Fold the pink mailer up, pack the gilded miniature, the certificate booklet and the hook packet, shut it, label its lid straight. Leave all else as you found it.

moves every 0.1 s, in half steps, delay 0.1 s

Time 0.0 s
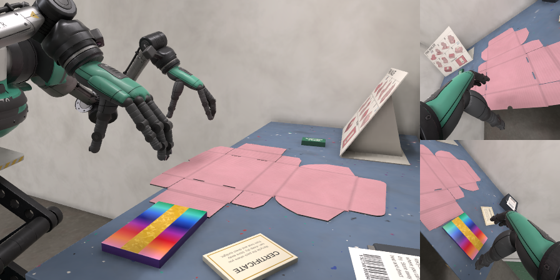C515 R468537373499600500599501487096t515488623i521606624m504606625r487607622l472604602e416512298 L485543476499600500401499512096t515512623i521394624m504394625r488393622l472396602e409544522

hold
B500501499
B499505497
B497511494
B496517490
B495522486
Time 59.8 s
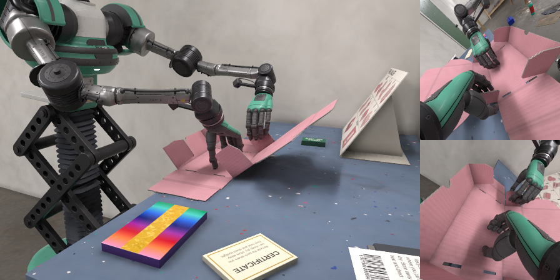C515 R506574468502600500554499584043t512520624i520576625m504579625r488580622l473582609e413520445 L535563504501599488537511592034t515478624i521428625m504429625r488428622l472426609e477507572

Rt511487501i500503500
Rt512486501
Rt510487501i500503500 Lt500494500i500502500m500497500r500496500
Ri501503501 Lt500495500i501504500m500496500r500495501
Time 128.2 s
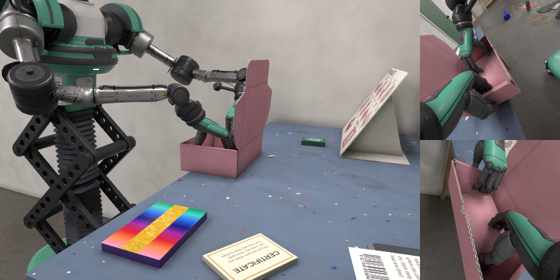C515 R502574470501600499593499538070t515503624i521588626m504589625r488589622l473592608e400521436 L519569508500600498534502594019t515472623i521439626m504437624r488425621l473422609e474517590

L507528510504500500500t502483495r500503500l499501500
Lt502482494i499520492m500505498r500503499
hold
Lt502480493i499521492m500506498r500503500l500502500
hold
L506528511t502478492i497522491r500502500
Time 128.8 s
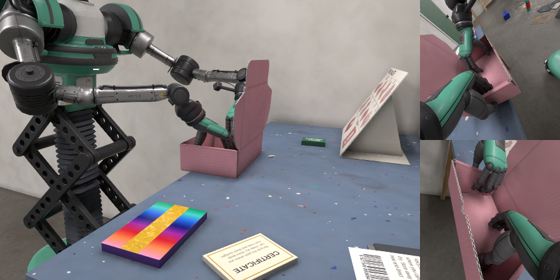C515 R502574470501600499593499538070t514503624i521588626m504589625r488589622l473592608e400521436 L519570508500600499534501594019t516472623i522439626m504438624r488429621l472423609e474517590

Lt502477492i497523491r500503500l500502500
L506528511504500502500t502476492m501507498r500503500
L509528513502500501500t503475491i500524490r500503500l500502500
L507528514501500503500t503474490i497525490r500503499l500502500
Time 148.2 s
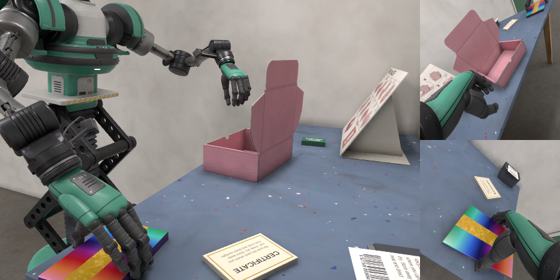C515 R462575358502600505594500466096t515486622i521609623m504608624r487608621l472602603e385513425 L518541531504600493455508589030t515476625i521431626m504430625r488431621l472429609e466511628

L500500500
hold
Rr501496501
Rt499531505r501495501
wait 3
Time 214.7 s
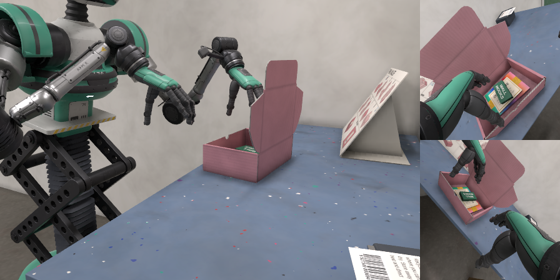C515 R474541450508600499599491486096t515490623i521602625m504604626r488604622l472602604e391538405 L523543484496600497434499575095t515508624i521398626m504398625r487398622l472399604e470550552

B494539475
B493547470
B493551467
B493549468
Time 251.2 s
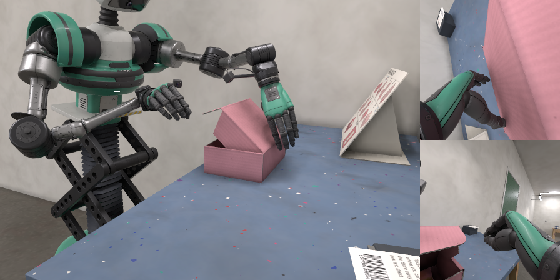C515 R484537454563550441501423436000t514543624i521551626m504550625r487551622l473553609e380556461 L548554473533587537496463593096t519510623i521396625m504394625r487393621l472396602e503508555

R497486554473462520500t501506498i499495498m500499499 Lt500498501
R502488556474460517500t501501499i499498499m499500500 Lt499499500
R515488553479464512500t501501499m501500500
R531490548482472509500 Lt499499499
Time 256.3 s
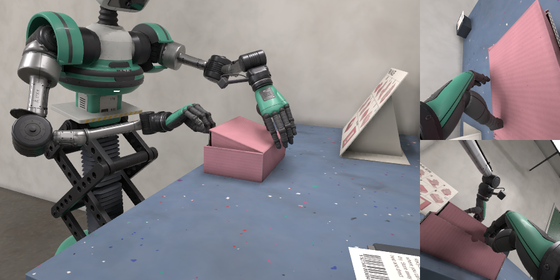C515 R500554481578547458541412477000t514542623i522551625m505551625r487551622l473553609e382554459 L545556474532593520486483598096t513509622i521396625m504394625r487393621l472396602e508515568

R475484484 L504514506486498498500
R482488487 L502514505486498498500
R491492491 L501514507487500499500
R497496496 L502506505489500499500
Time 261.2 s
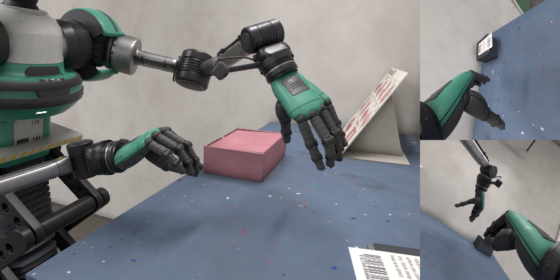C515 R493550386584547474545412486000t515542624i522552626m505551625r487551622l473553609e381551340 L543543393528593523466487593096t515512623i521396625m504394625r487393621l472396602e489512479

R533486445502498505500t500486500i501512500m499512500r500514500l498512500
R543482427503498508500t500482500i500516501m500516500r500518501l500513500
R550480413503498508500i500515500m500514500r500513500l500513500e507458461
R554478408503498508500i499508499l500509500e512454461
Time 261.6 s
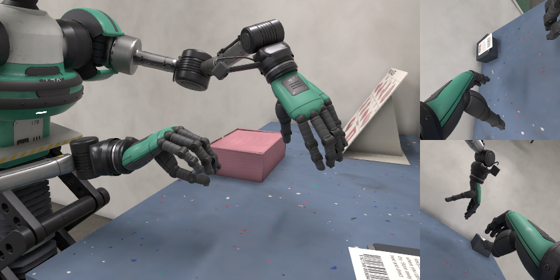C515 R499548376583550475548413485015t515531624i522561626m504561625r487563622l471563610e381547335 L543543393528593523466487593096t515512623i521396625m504394625r487393621l472396602e489512479

R556476405502498510500i499503499l500505500
R556476405502498510500t501500501r500501500
R556476405502498510500
R556480409501498507500
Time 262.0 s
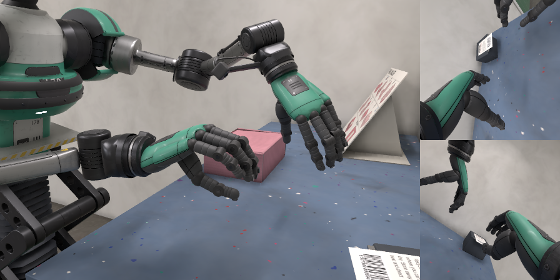C515 R512544353579557478555418485030t515524624i521569625m504569625r487570622l472571610e384538328 L543543393528593523466487593096t515512623i521396625m504394625r487393621l472396602e489512479

R552490418501498503500e523476489
R547506432501498498500
R539528454497498492500
R532546475495500487500
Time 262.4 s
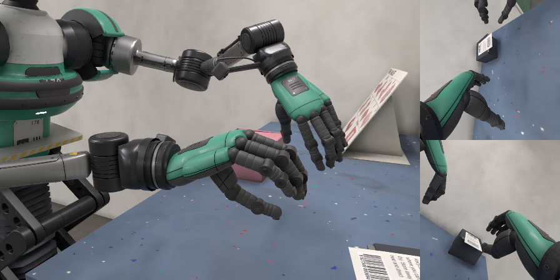C515 R523543337579558480556418485029t515525625i521569625m504569625r487570622l472571610e389533326 L543543392528593523466487593096t515512623i521396625m504394625r487393621l472396602e489512479

R519546491495500487500
R512534497496500489500
R504516500
hold
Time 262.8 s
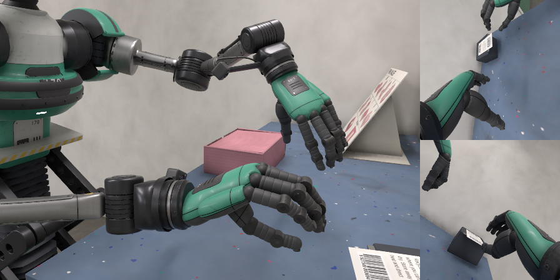C515 R528551334584551479549414488029t515525625i521569625m504569625r487570622l472571610e392542333 L543543393528593523466487593096t515512623i521396625m504394625r487393621l472396602e489512479

hold
hold
R504506500501500498500
R511512496500500496500
R518520495499500493500
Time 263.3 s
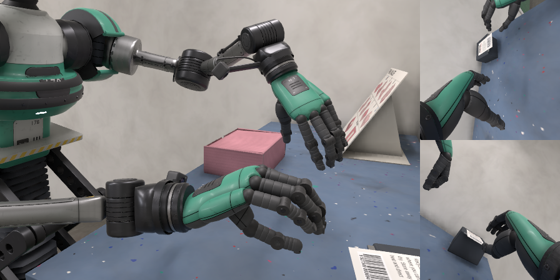C515 R528551334584550478548413488029t515525625i521569625m504569625r487570622l472571610e392543335 L543543393528593523466487593096t515512623i521396625m504394625r487393621l472396602e489512479

R523526493497500492500e525512523
R528528491497500492500e533504520
R531522490497500492500
R529516494498500495500
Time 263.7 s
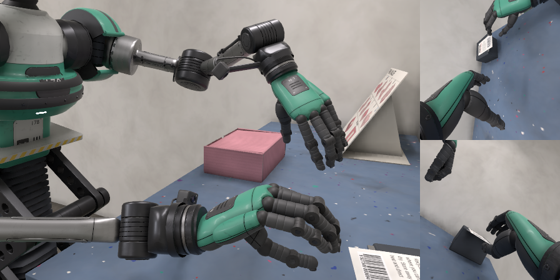C515 R532556333586546478544411489029t515525625i521569625m504569625r487570622l472571610e397546339 L543543393528593523466487593096t515512623i521396625m504394625r487393621l472396602e489512479

R528506493500500496500
R527502495
R523500493
R518500495
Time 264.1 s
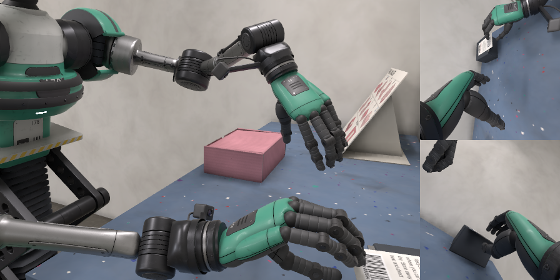C515 R538559331588542478541409490029t515525625i521569625m504569625r487570622l472571610e404544342 L543543393528593523466487593096t515512623i521396625m504394625r487393621l472396602e489512479

R511498496
R504500500
hold
hold
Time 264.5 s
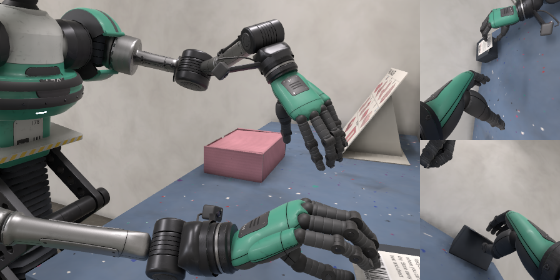C515 R542559330588542478541409489029t515525625i521569625m504569625r487570622l472571610e407543343 L543543393528593523466487593096t515512623i521396625m504394625r487393621l472396602e489512479

hold
Rt500506500i500496500m500496500r500495500l500495500
hold
Rt500506499i500496500m500496500r500494500l500494500
Rt500505500i500496500m500495500r500494500l500494500
Rt500505500i500496500r500494500l500494500
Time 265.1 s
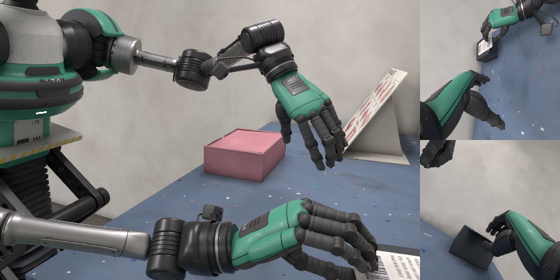C515 R542559331588542478541409490021t515529625i521566625m504566625r487566622l472567610e407543343 L543543393528593523466487593096t515512623i521396625m504394625r487393621l472396602e489512479

Ri500496500m500495500r500494500l500494500
Rt500504500i500495500m500495500r500494500l500494500
Rt500505500i500495500m500495500r500494500l500494500
Rt500505500i500495500m500495500r500494500l500494500
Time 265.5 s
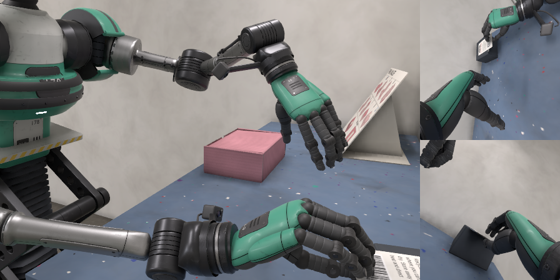C515 R542559331588542478541409490010t515535625i521561625m504560625r487558622l472559610e407543343 L543543393528593523466487593096t515512623i521396625m504394625r487393621l472396602e489512479

Rt500505500i500495500m500495500r500495500
Rt500505500i500495500m500495500
Rt500501500i500495500m500495500
Rt500505498i500498499m500499499r501498499l500498500
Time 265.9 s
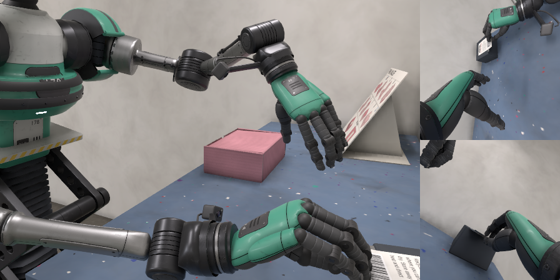C515 R542559331588542478541409490000t515539625i521555626m504554625r487552622l472554610e407543343 L543543393528593523466487593096t515512623i521396625m504394625r487393621l472396602e489512479

Rt501514495i500496498m500498499r501497499
Rt502522491i499493496m500497497r501497498
Rt502523490i499491496m501495497
Rt502522491i499490496m501494497r500496498l500499500
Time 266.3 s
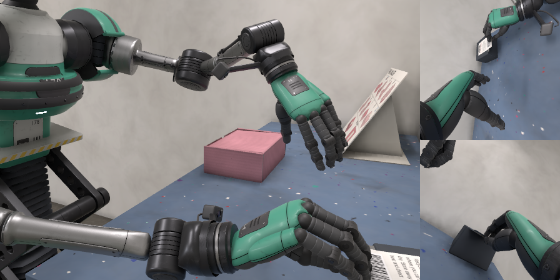C515 R542559331588542478541409490000t515541624i521553625m504554625r488552622l472552610e407543343 L543543393528593523466487593096t515512623i521396625m504394625r487393621l472396602e489512479

Rt502520491
Rt502520492
hold
hold
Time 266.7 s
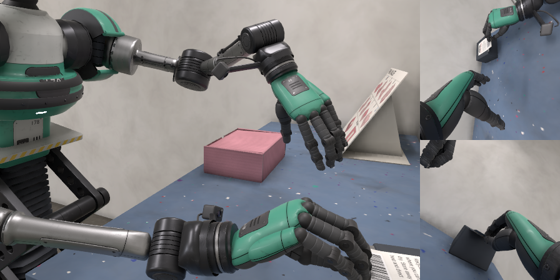C515 R542559331588542478541409490000t515543624i520553625m504554625r487552622l472551610e407543342 L543543393528593523466487593096t515512623i521396625m504394625r487393621l472396602e489512479

hold
hold
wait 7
R498496499
R496492500
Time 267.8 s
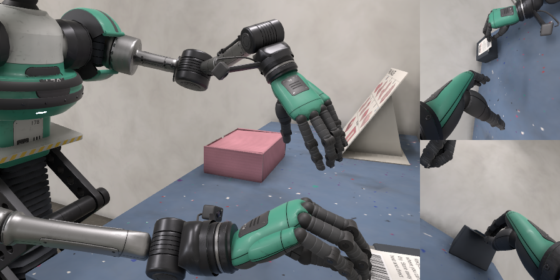C515 R542559331588542478541409490000t515543624i520553625m504554625r487552622l472551610e407543342 L543543393528593523466487593096t515512623i521396625m504394625r487393621l472396602e489512479

R492484503501500498500
R487476505
R483462503500500496500
R480450504498500495500t502518492i500488495m500493496
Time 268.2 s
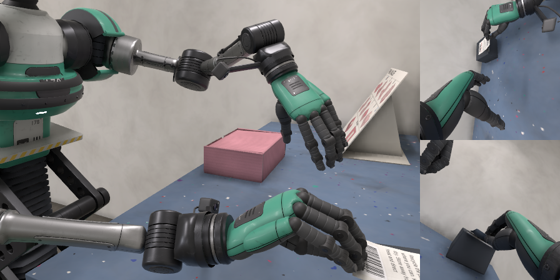C515 R540555331588541478540409490000t515544624i520554625m504554625r487549621l472551610e405543342 L543543392528593523466487593096t515512623i521396625m504394625r487393621l472396602e489512479

R480438506498500495500
R477432507498500495500
R478428505498500495500
R478432505498500495500
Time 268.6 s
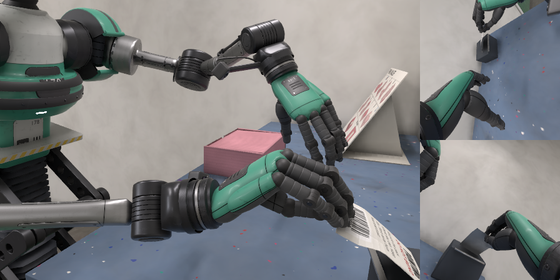C515 R535542332590537477536407491000t516544624i521554625m504553625r488548620l472551610e400544339 L543543393528593523466487593096t515512623i521396625m504394625r487393621l472396602e489512479

R481442507498500495500
R487458505500500496500
R492476503
hold
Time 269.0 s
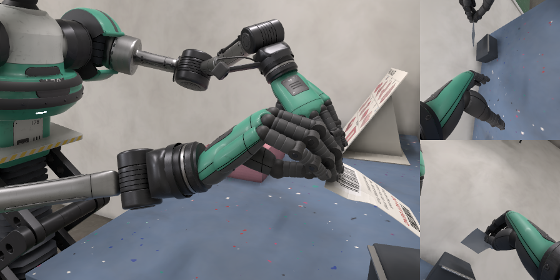C515 R532531333591534477533406491000t516544624i521554625m504553625r488548620l472551610e397543336 L543543393528593523466487593096t515512623i521396625m504394625r487393621l472396602e489512479

hold
hold
B499502500
B497509501
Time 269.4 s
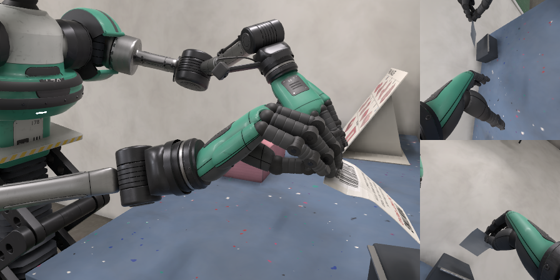C515 R532530333591534477533406491000t516544624i521554625m504553625r488548620l472551610e396543336 L543543393528593523466487593096t515512623i521396625m504394625r487393621l472396602e489512479

B493518503
B490528504
B487536505
B484543506
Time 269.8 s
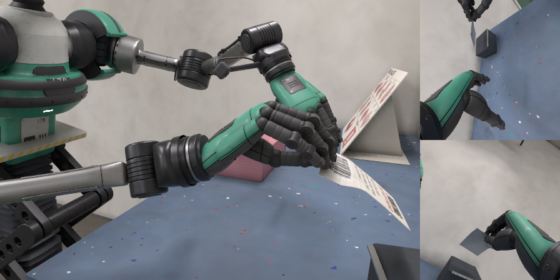C515 R533530343591534478533406491000t516544624i521554625m504553625r488548620l472551610e397543343 L544543403528593524466487593096t515512623i521396625m504394625r487393621l472396602e489512487

B482548507
B481552507
B481553508
B480553508
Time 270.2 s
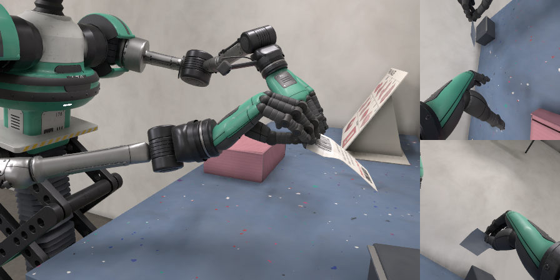C515 R536530365592534479533406492000t516544624i521554625m504553625r488548620l472551610e401543365 L546543425528593524464487592096t515512623i521396625m504394625r487393621l472396602e490512510

B481551508
B483547507
B485541506
B487534504
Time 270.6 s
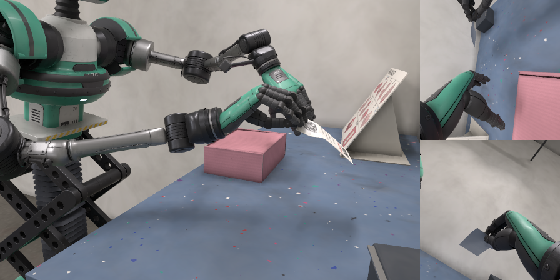C515 R540530396592534481534406493000t516544624i521554625m504553625r488548620l472551610e404543389 L548543455527593524462487591096t515512623i521396625m504394625r487393621l472396602e489512536

B491525503
B494516503
hold
hold
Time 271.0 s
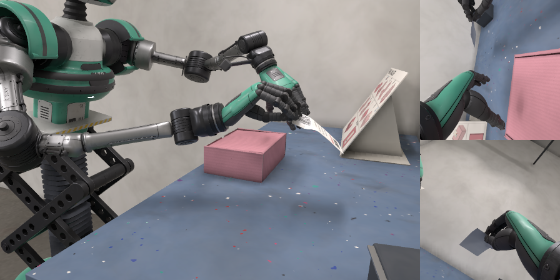C515 R541530407592534482534406494000t516544624i521554625m504553625r488548620l472551610e405543401 L548543467527593524461487591096t515512623i521396625m504394625r487393621l472396602e489512549

hold
R491500514500502500500 L500498509498508504500t500495502i500505501m500506500r500507500l500504502 B500501500
R481498540500504500500 L500496529497516507500t500489502i500511501m500511500r500512500l500508504
R470500570498506499500t502517493 L500492551495530515500t500489501i500511500m500512500r500513500l500508504
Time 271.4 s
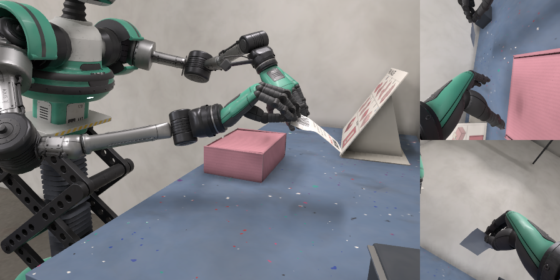C515 R540530407592534482534406493000t516544624i521554625m504553625r488548620l472551610e405543401 L548543467526594524463487592096t515512623i521397625m504395625r487395621l472397603e489512550

R460500590499508497500 L499490564492540521500t500488500m500512500r500513500
R453502601501510498500e492530527 L501488569492548523500t500490500i500506499m500512500r500513500l500506503
R450502607500512500500e496530533 L501490573491550524500t500489500i500511500m500512500r500513500l500510503
R449502609498512499500 L503490574491550524500t500488500i500512500m500512500r500512500l500514502
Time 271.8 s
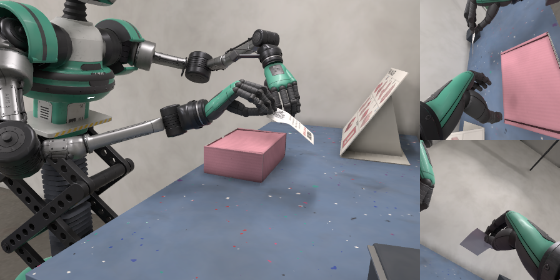C515 R531530428591533476532406491000t516544624i521554625m504553625r488548620l472551610e402548406 L548541481517598511496489599069t515495625i521411625m504412625r487414621l472406608e489513559

R450500611499512497500 L503490574491550524500t500490500i500511500m500512500r500512500l500514501
R450502611501510498500 L502492561492542521500t500490500i500512500m500512500r500512500l500511500
R449500609500510500500e508534563 L501492545494532517500t500491500i500512500m500512500r500512500l500511500
R449500609498512499500e511530567 L499496526499520511500t500491500i500513500m500512500r500510500l500512500
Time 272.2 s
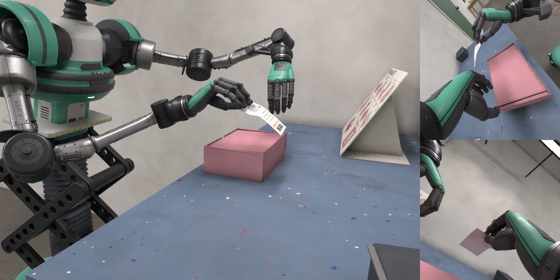C515 R521531448589532469531405489000t516544624i521554625m504553625r488548620l472551610e402556417 L548540493505600501526497597045t515484625i521424626m504425625r487427621l472422609e489510560

R453502606499512497500e510526573 L499498511500508504500t500490500i500506500m500505500r500505500l500510500
R464506591499510497500e510520569 L498498504t500490500i500506500m500505500r500503500l500505500
R481508568499506497500e512510554 Lt500490498i500506499m500504499l501503500
R508514535499504497500i499487494e516502532 Lt500498500i500503500m500503500
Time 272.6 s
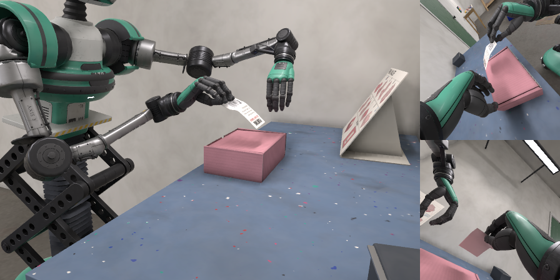C515 R511531471587531461528405487000t516544624i521554625m504553625r488548620l472551610e404562432 L548539497500600500535500594021t515471625i521436626m504436626r487436621l472434609e490508558

R530518503 Lt500495498i500503499m500502499
R534518489 Lt501486496i500507498m500503499
R525510490 Lt499500500i500499500m500499500
R511504494
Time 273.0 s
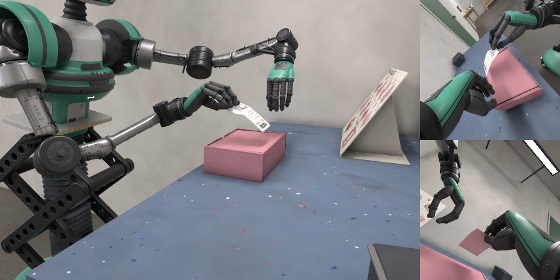C515 R516535473586530459527405487000t516543624i522553625m504553625r488548620l472551610e408562436 L548539497500600500535500594005t516461622i521442624m504440624r487437621l473436609e490508558

R504502497 Lt499508503m500498501
Lt500504501
hold
hold
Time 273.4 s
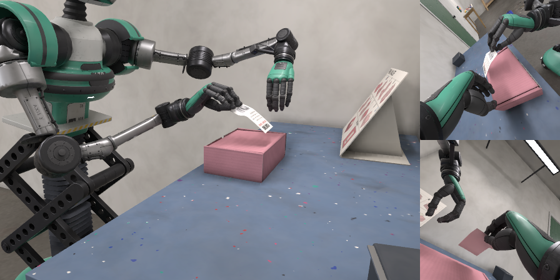C515 R517535472586530459527405487000t516543624i522553625m504553625r488548620l472551610e408561436 L548539497500600500535500594016t515468624i521438625m504438625r487437621l473436609e490508558

R499504502
R499510502500502500500
R502520501500504500500
R502526501
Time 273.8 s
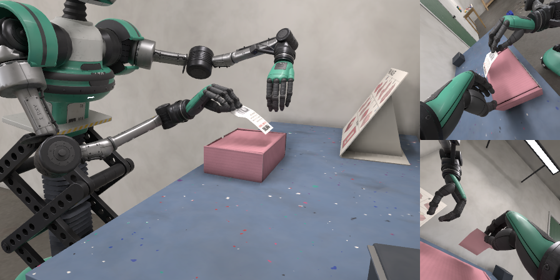C515 R517537472586530459527405487000t516543624i522553625m504553625r488548620l472551610e408561436 L548539497500600500535500594016t515469624i521438625m504438625r487437621l473436609e490508558

R499528502500502500500
R497526501500502500500
R496524503 L498500499
R495522502501502503500 L497500496
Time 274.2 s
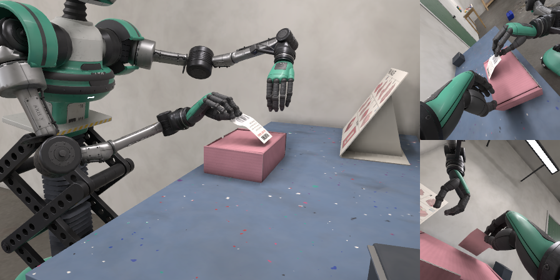C515 R517542472585530457527405486000t516543624i522553625m504553625r488548620l472551610e408562437 L548539497500600500535500594016t515469624i521438625m504438625r487437621l473436609e490508558

R494520504 L493502490
R492518503502500505500 L489504482
R492516503504498506500 L482506472
R492514503504500506500 L477506465
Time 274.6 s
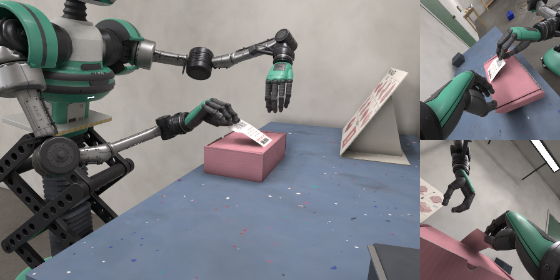C515 R516547473584532457529405485000t516543624i522553625m504553625r488548620l472551610e406563438 L547539495500600500534500594016t515469624i521438625m504438625r487437621l473436609e490509558

R492514503504500506500 L475508460
R494514504503500508500 L476510458
R494514504503500508500 L473514454
R495512502505500509500 L473514450
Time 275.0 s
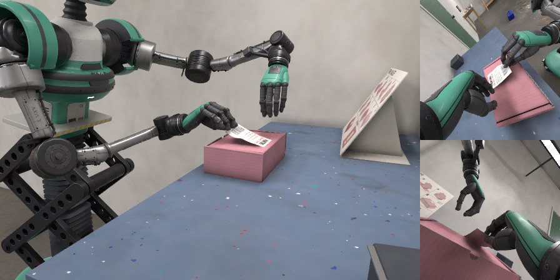C515 R514550474583538458534408483000t516543624i522553625m504553625r488548620l472551610e404563439 L541542485500600500534500594016t515469624i521438625m504438625r487437621l473436609e489512556

R495510502505500509500 L472516447
R496508503505500509500 L473516445
R497508501505500509500 L475520449e499506479
R497506501504500506500 L477522454
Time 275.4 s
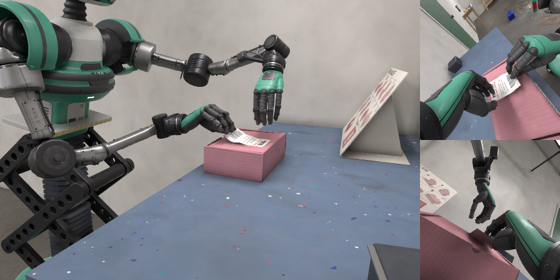C515 R513553474580545460540411480000t516543624i522553625m504553625r488548620l472551610e403564440 L535545474500600500535499594016t515469624i521438625m504438625r487437621l473436609e488515552

L481526465
L484528473
L489528482
L493528490
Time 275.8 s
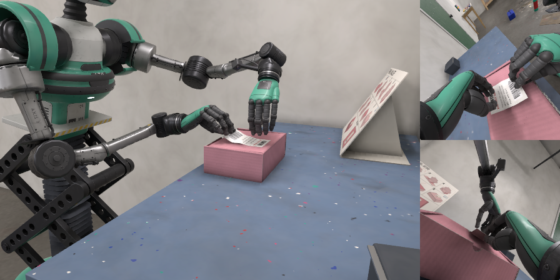C515 R513554474579547460542412479000t516543624i522553625m504553625r487549621l472551610e402565440 L532551467500600500535499594016t515469624i521438625m504438625r487437621l473436609e488517548

L497526496
L498524499
Rt501517493i497487494m501492496r501498499 L500518500
L500514500
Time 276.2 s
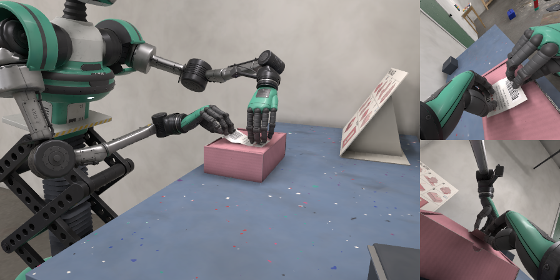C515 R513554474579547460542412479000t516543624i522553625m504553625r487549621l472551610e402565440 L531556466500600500534500594016t515469624i521438625m504438625r487437621l473436609e487519548

hold
hold
Rt501509497i500494498m500496498r500499500 L501514503t500499500
Rt501500500i501500500m499500500r499500500
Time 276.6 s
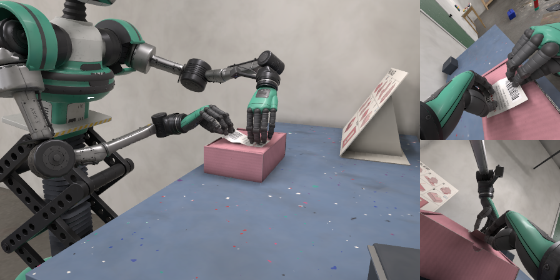C515 R513554474579547460542412479000t516543624i519553625m505553625r488548620l472551610e402565440 L531556466500600500534500594016t515469624i521438625m504438625r487437621l473436609e487519547

Rt500499500i501501500m500501500r500501500l500501500 Lm500499500
Rt500499500i500502500m500502500r500502500l500502500 Li500499501
Rt500498500i500503500m501503500r500503500l500503500
Rt500497500i500503500m500503500r500504500l500504500 Lt500498500
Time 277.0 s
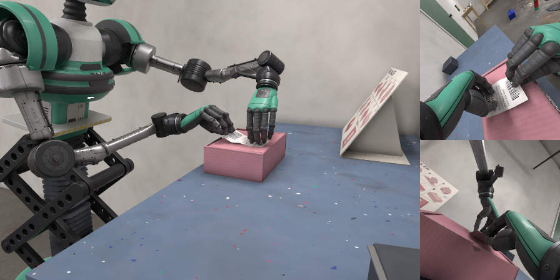C515 R513554474579547460542412479000t516541625i520555625m505555625r488549620l472552610e402565440 L531556466500600500534500594016t515469624i521438625m504437625r487437621l473436609e487519547

Rt499490499i500507500m500507500r500511501l500509500
Rt499489499i501506500m499505500 Li500498500
Rt499490499r500509501l499509500
Rt499494499l500505500 Li500498500
